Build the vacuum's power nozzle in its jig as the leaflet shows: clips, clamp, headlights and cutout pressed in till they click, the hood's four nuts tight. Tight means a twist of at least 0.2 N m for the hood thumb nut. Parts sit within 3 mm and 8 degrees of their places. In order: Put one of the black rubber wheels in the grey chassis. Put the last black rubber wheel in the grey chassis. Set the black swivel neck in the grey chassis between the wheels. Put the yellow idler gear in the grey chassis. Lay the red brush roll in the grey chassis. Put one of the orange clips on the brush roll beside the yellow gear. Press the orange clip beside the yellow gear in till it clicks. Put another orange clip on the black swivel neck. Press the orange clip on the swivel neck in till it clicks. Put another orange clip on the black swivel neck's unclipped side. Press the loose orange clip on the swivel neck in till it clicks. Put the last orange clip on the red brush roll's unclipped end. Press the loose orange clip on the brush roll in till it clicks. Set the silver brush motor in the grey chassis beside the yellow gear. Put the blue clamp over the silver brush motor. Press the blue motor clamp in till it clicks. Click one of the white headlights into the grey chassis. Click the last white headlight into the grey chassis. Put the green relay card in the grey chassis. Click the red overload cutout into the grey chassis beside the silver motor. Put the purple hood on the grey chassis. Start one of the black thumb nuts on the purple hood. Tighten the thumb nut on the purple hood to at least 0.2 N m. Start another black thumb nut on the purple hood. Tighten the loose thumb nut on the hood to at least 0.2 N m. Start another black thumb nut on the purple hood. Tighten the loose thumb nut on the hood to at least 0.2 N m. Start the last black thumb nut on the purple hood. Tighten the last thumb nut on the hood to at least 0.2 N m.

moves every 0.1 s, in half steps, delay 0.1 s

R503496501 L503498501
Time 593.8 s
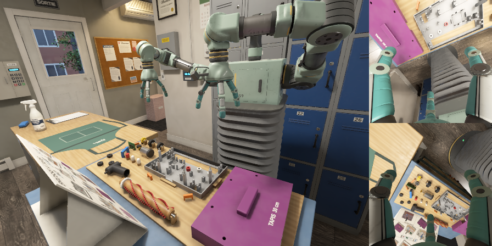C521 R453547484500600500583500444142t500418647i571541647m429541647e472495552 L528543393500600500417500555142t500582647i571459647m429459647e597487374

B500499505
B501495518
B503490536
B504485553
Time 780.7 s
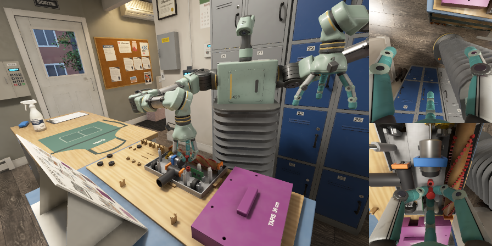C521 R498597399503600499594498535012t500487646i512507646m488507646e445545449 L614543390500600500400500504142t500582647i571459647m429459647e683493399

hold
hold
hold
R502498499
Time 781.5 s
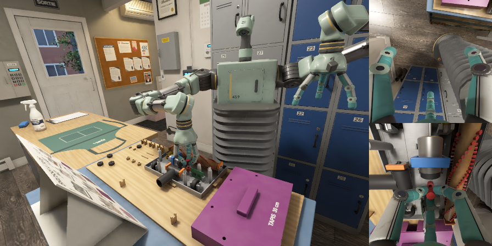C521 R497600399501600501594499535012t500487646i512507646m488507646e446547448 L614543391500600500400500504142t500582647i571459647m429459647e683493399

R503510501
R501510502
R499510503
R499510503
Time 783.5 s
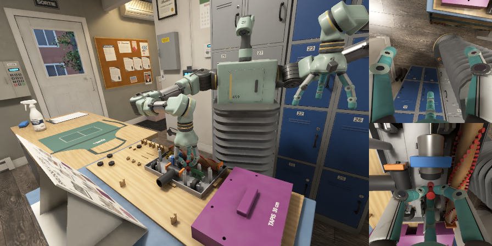C521 R498601399500600502594499535012t500486646i513507646m488507645e447548447 L614543390500600500400500504142t500582647i571459647m429459647e683493399

R498494505503500510500
R500500504
hold
hold
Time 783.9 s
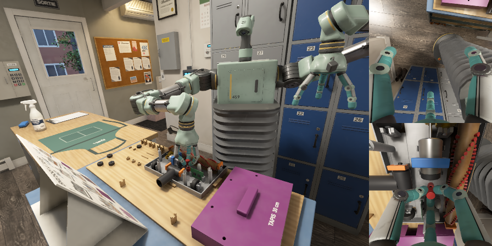C521 R497600399496600503594503535013t500486646i513507646m488507646e448546445 L614543391500600500400500504142t500582647i571459647m429459647e683493399

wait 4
R499500503
hold
Rm512493494
hold
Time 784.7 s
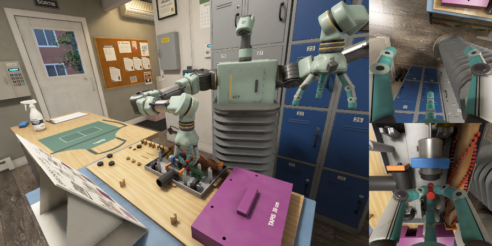C521 R497601400496600503594503535013t500486646i513507646m488507646e448546445 L614543390500600500400500504142t500582647i571459647m429459647e683493399

hold
R501496502497500499500
R503496501495500498500
R503498501492500497500
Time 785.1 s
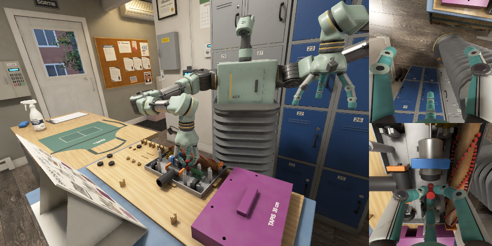C521 R497601400496600503594503535013t500486646i513507646m488507646e448546445 L614543391500600500400500504142t500582647i571459647m429459647e683493399

R503502501
R501506502
R501508502
R501510502t500509496m512493493
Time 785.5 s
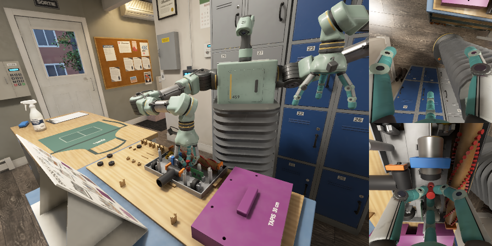C521 R497601399497600500594503535013t500486646i513507646m488507646e447547447 L614543391500600500400500504142t500582647i571459647m429459647e683493399

R501510502
R501510502
R501510502
R501510502
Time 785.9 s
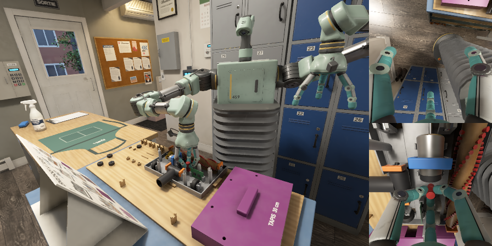C521 R497603399497600500594503535013t500486646i513507646m488507646e448548447 L614543390500600500400500504142t500582647i571459647m429459647e683493399

R499510503
R499512503t500511495i486493493m513492492
R499516503t500512494i484492491m515491490
R499516503t500513493i483491490m516491489
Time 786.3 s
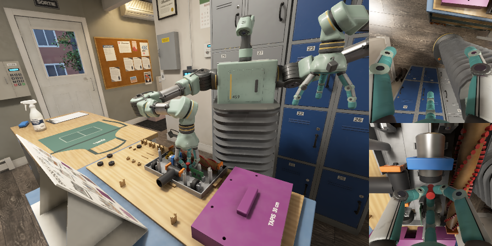C521 R497604399497600499594503535012t500486646i513507646m488507645e448549447 L614543391500600500400500504142t500582647i571459647m429459647e683493399

R499516503m516491490
Ri483491491
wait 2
R499506503t500506497i491495496m508495495
R499500503t500501500i499500500m501500500
R499496503t500499500i501501500m499501500
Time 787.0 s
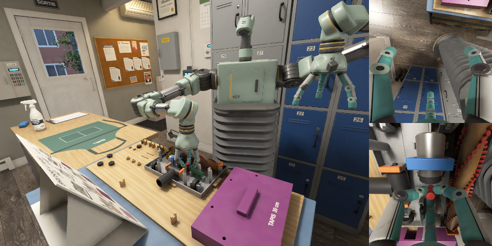C521 R497605399497600499594503535012t500486646i513506645m489507644e448549447 L614543391500600500400500504142t500582647i571459647m429459647e683493399

R499494503t500497500i502501500m498501500
R501488502
R501482502
R501476502
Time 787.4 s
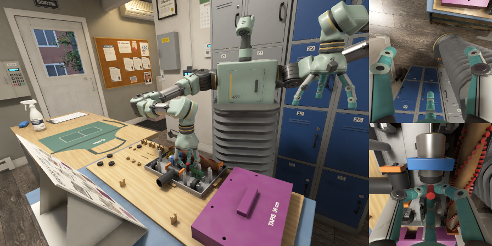C521 R497604399497600500594503535018t500483646i516508646m486508645e448549447 L614543390500600500400500504142t500582647i571459647m429459647e683493399

R502478504
R501484502m501500500
Rt500499500
Ri501501500m499501501
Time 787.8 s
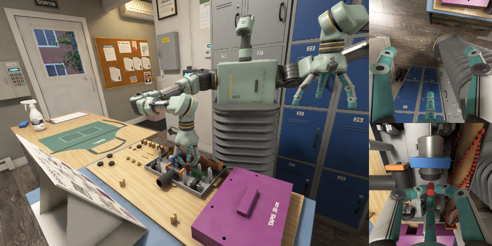C521 R497601399497600500594503535018t500483646i516508646m486508645e447547447 L614543391500600500400500504142t500582647i571459647m429459647e683493399

Rt500498501i501501501m497501502
Ri501502501m497502502
R501494502m497501501
R501476502
R504454498t500496500i503502500m496502500
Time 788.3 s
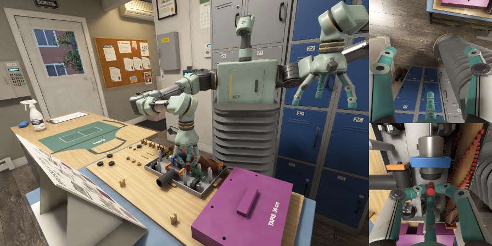C521 R497601399497600500594503535022t500481647i517509646m484509646e447547446 L614543391500600500400500504142t500582647i571459647m429459647e683493399

R516434483500504500500t500488500i511506500m489506500
R533430466500510500500t500480500i518510500m483510500
R554440442502518499500t500477500i521512500m479512500
R568456425500522500500
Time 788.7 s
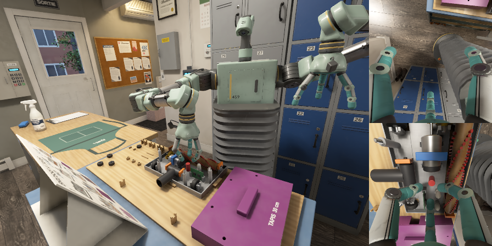C521 R499592397497600499594503533042t500470647i525514647m475514646e449542443 L614543391500600500400500504142t500582647i571459647m429459647e683493399

R577474411499524498500
R580486408499524498500m496503500
R580492408499524498500i502501500
R581496410499522498500t500499500
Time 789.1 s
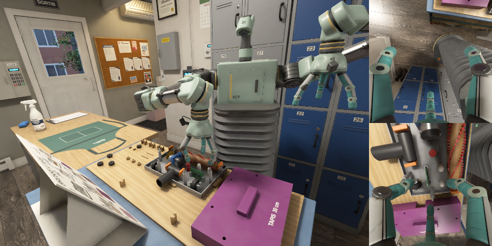C521 R511586383498600500598502520076t500454647i540523646m460523646e460539428 L614543390500600500400500504142t500582647i571459647m429459647e683493399

R581498410497522499500
R581498410497522499500
R580498408497524499500e603488437
R578498409499524498500e609482440
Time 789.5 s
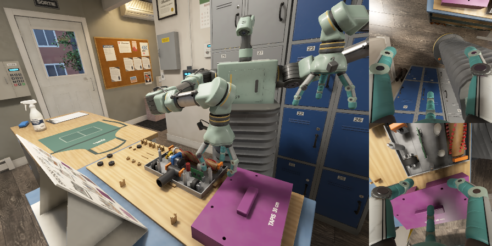C521 R525586367498600501600502507078t500453647i540523647m460524647e476539415 L614543390500600500400500504142t500582647i571459647m429459647e683493399

R572500416499522498500e610484447
R565504424497520499500
R549518445497514499500
R532528465497510499500
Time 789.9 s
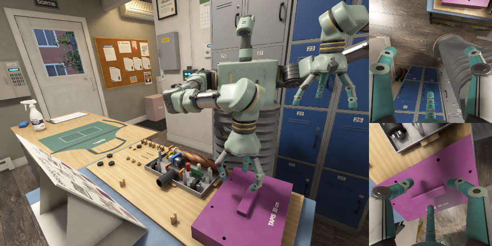C521 R538587352499600501600501494078t500453647i540523647m460524647e494536405 L614543390500600500400500504142t500582647i571459647m429459647e683493399

R514524484
hold
hold
hold
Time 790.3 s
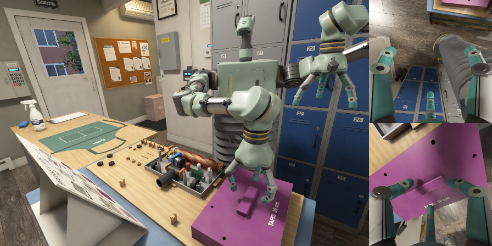C521 R542591347499600501599501489078t500453647i540523647m460524647e501538403 L614543390500600500400500504142t500582647i571459647m429459647e683493399

hold
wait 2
R497498504
R495496503
hold
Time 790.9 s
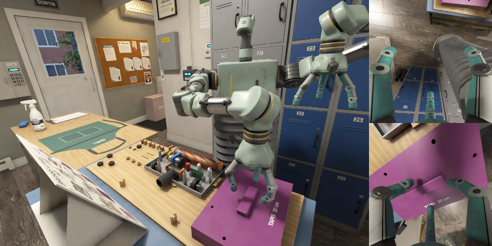C521 R542591346499600500599501489078t500453647i540523647m460524647e501538403 L614543390500600500400500504142t500582647i571459647m429459647e683493399

R497496504
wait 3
R499506507
R501516511
R501526511
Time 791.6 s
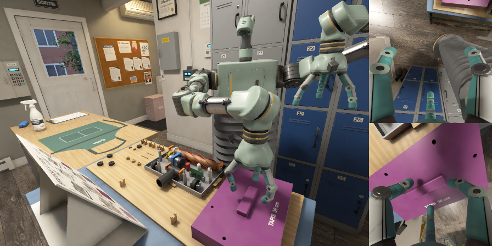C521 R542591347499600500599501489078t500453647i540523647m460524647e501538403 L614543390500600500400500504142t500582647i571459647m429459647e683493399

R500530509
R498528505
R500522504e500508504
R499514503
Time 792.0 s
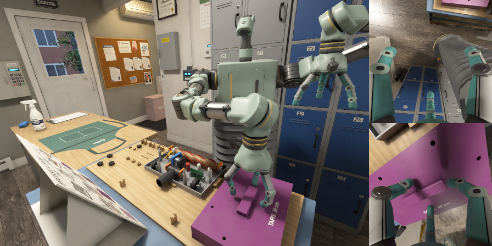C521 R542596348499600500599501489078t500453647i540523647m460524647e500542404 L614543390500600500400500504142t500582647i571459647m429459647e683493399

R499508503
hold
R500500504499500498500
Rt500504500i496498500m504498500
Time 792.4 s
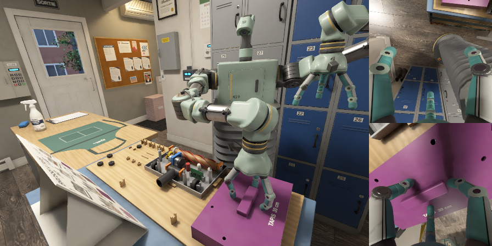C521 R542598348499600500599501489078t500453647i540523647m460523646e500542404 L614543390500600500400500504142t500582647i571459647m429459647e683493399

Rt500505500m504498500
Rt500505500i496498500
Rt500506500i496498500m504497500
Rt500506500i496498500m504497500
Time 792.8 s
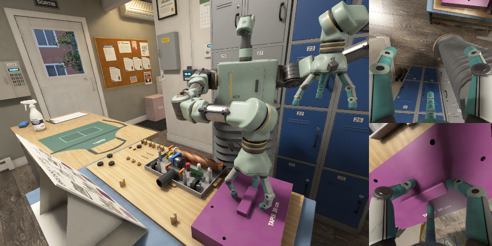C521 R542598348500600500599500489071t500457647i538522647m462522647e499542404 L614543390500600500400500504142t500582647i571459647m429459647e683493399

Rt500506500i501500500m504497500
Rt500506500i501501500m504498500
Rt500506500m504498500
Rt500506500m504498500
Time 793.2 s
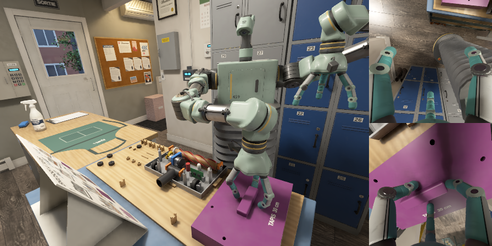C521 R542598348500600500599500489063t500464647i537521647m466519647e499542404 L614543390500600500400500504142t500582647i571459647m429459647e683493399

Rt500506500m504498500
R499498503t500506500m504498500
Rt500506500m504498500
Rt500506500m504498500
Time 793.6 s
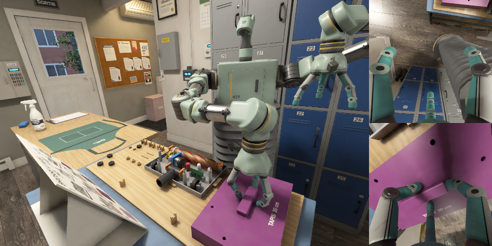C521 R542598348500600500599500489055t500471647i537522647m470517647e500542404 L614543390500600500400500504142t500582647i571459647m429459647e683493399

Rt500506500m504498500
Rt500506500m504497500
Rt500501499m504497500
Rm504497500
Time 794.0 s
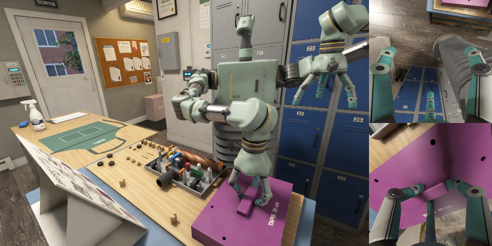C521 R542598348500600500599500489048t500476647i537522647m475515647e500542404 L614543390500600500400500504142t500582647i571459647m429459647e683493399

Rt500500499m504498500
Rm504498500
Rm504498500
Rm504498500
Rt500507497i491495498m508496496
Rt500515494i481489495m517491491
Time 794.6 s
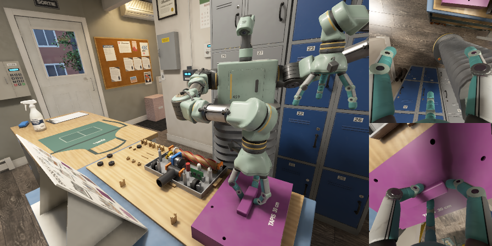C521 R542598348500600500599500489045t500476647i538522647m479512647e500542404 L614543390500600500400500504142t500582647i571459647m429459647e683493399

Rt500521490i474485491m523486485
Rt500519491m522486487
Ri477486492
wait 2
R499466503
R499432503
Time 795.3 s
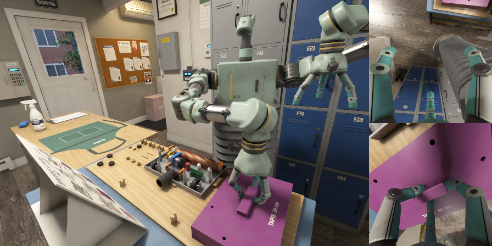C521 R542598348500600500599500489040t500478646i534520646m481511646e500542404 L614543390500600500400500504142t500582647i571459647m429459647e683493399

R499394503
R496372506498498501500
R489364514498488501500
R479368526500474500500
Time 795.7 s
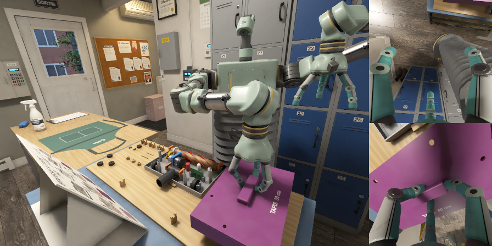C521 R542585348500600500599500489040t500478646i534520646m481511646e499533404 L614543390500600500400500504142t500582647i571459647m429459647e683493399

R457388548500456500500
R438414568500442500500m521485487
R420444588500432500500
R411466597500430500500
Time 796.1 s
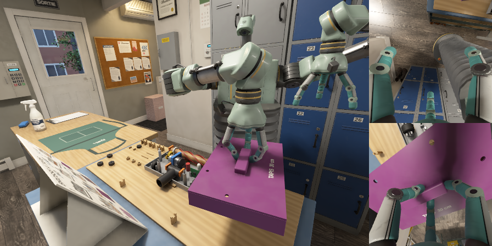C521 R537566354500600500599500510040t500478646i534520646m481511646e491519407 L614543390500600500400500504142t500582647i571459647m429459647e683493399

R407482601500430500500
R408492603500430500500
R410496602503428501500
R410496602503428501500
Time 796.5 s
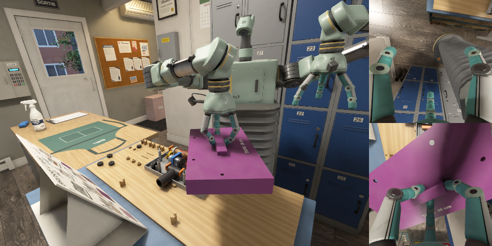C521 R522562370500600499587500549040t500478646i534520646m481511646e472516418 L614543390500600500400500504142t500582647i571459647m429459647e683493399

R409496600503430501500
R409496600500430500500e414502598
R409498600500430500500
R410506599500430500500
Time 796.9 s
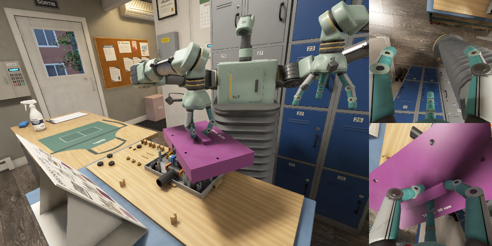C521 R506562386500600500560500580040t500478646i534520646m481511646e456514434 L614543390500600500400500504142t500582647i571459647m429459647e683493399

R419526590502434499500
R431550578502442499500
R457582552502460499500i479486492m521484487
R477602527
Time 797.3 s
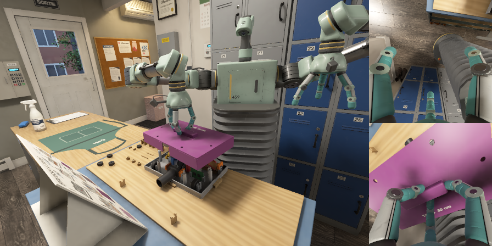C521 R492566402500600500525500597040t500478646i534520646m481511646e444517452 L614543391500600500400500504142t500582647i571459647m429459647e683493399

R495604507
R501588502
R503554501
R504522503498500501500
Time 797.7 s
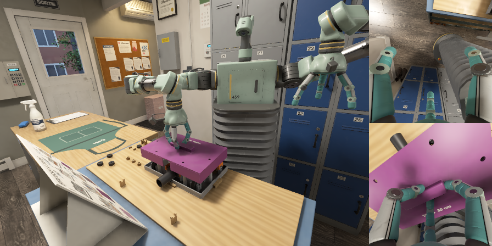C521 R489583405500600501516499599040t500478646i534519646m480510646e441526456 L614543390500600500400500504142t500582647i571459647m429459647e683493399

hold
hold
hold
hold
